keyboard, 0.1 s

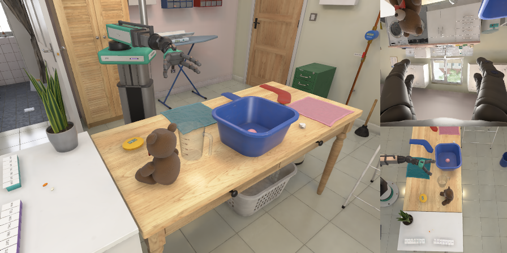R -37 273 946, 36 26 -90, 93 0 37, 126, tips 18 -74 147, 18 74 147, -18 74 147, -18 -74 147. Camera 614, -1 50 86, 100 1 0

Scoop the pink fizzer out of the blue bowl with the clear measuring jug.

> f8
